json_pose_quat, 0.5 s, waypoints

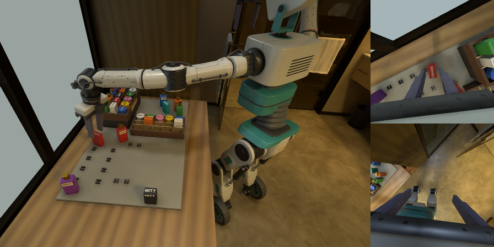R 362 -87 442, 0 0 -100, 0 -100 0, 128. L 275 815 90, 12 9 -99, 58 -81 0, 42. Base. Camera -470 880 664, 64 -47 -61, -55 -83 6
{"right": {"position": [0.362, -0.087, 0.442], "rotation": [0.000, -1.000, 0.000, 0.000], "gripper": 0.128}, "left": {"position": [0.275, 0.815, 0.090], "rotation": [0.022, -0.949, -0.305, -0.071], "gripper": 0.042}, "base": [0.000, 0.000, 0.000]}

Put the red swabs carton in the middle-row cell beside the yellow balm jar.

{"left": {"position": [0.275, 0.816, 0.073], "rotation": [0.023, -0.948, -0.308, -0.071]}, "base": [-0.001, 0.000, 0.000]}
